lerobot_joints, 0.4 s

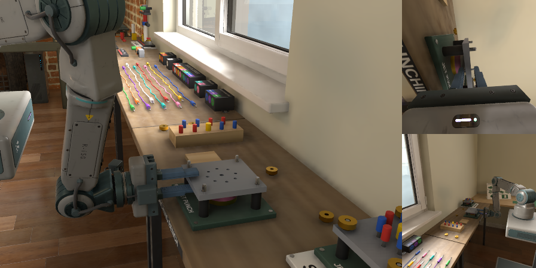R joints 46 73 5 128 -45 -102 -108, 504 -187 59, 100 -1 2, -2 0 100, 24. Torso joints 529. Base. Camera 327 -883 428, 25 90 -35, 96 -26 2
{"j1.pos": 46.4, "j2.pos": 72.8, "j3.pos": 5.4, "j4.pos": 127.6, "j5.pos": -45.5, "j6.pos": -101.8, "j7.pos": -108.2, "grip.pos": 22, "t1.pos": 528.7, "forward.pos": 0.0, "left.pos": 0.0, "turn_left.pos": 0.0}

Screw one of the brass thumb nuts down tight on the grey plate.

{"j1.pos": 48.3, "j2.pos": 73.1, "j3.pos": 5.7, "j4.pos": 128.3, "j5.pos": -47.7, "j6.pos": -101.6, "j7.pos": -109.5, "grip.pos": 22, "t1.pos": 528.6, "forward.pos": -0.1, "left.pos": 0.0, "turn_left.pos": 0.0}
